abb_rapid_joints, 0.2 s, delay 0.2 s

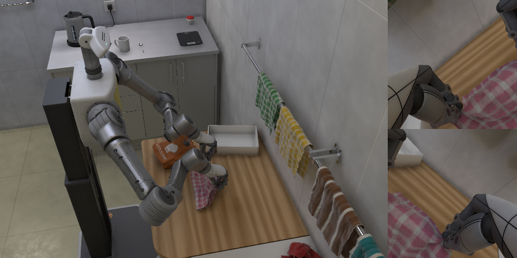R joints 36 72 -74 132 14 -62 84, 514 -270 118, 0 0 -100, 100 8 0, 0, tips 17 44 135, 26 55 136, 7 58 136, -11 51 132. L joints 42 13 -71 111 6 -100 80, 511 -85 118, 0 0 -100, -100 8 0, 0, tips 18 -46 134, 27 -55 136, 6 -55 136, -11 -52 131. Torso joints 814. Base. Camera 240 -1406 1400, 12 76 -63, 98 -18 -3
T_ROB_R: MoveAbsJ [35.9,71.6,-73.7,131.8,14.0,-62.3,83.8], vmax, fine, tool0;
T_ROB_R: g_MoveTo 0.0;
T_ROB_R: Set_thumb [17.4,44.4,135.0];
T_ROB_R: Set_index [26.2,55.4,136.1];
T_ROB_R: Set_middle [7.2,58.5,136.4];
T_ROB_R: Set_ring [-11.2,51.3,131.8];
T_ROB_L: MoveAbsJ [41.6,12.5,-70.9,110.7,6.2,-100.2,80.0], vmax, fine, tool0;
T_ROB_L: g_MoveTo 0.0;
T_ROB_L: Set_thumb [17.8,-46.1,134.0];
T_ROB_L: Set_index [26.8,-55.3,136.1];
T_ROB_L: Set_middle [6.4,-55.2,135.9];
T_ROB_L: Set_ring [-11.4,-51.5,131.5];
Set_torso [814.4];
Set_base [0.0,0.0,0.0];

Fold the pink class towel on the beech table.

T_ROB_R: MoveAbsJ [34.1,74.2,-73.1,137.3,11.7,-64.7,85.4], vmax, fine, tool0;
T_ROB_R: g_MoveTo 0.2;
T_ROB_R: Set_thumb [21.9,80.3,116.7];
T_ROB_R: Set_index [19.6,34.1,126.0];
T_ROB_R: Set_middle [5.9,46.1,130.4];
T_ROB_R: Set_ring [-11.2,52.0,131.7];
T_ROB_L: MoveAbsJ [41.7,12.1,-72.3,115.7,5.0,-105.4,81.4], vmax, fine, tool0;
T_ROB_L: Set_thumb [21.8,-78.0,117.9];
T_ROB_L: Set_index [19.5,-34.3,126.5];
T_ROB_L: Set_middle [5.3,-44.2,130.4];
T_ROB_L: Set_ring [-11.4,-52.0,131.4];
Set_base [0.2,0.0,0.0];
